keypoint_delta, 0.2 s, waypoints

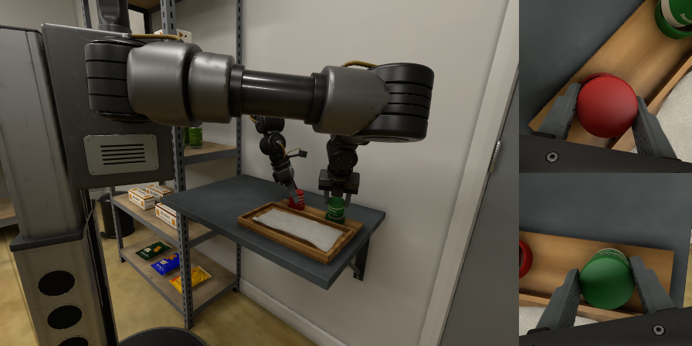R 257 294 731, 18 85 49, 94 -1 -34, 51. L 143 317 829, 45 89 -7, -17 0 -99, 51. Base. Camera 377, 1 27 96, 100 -3 0

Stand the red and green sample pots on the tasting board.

R506487514498510477481512484 L502500501499501509497501490 B500500500
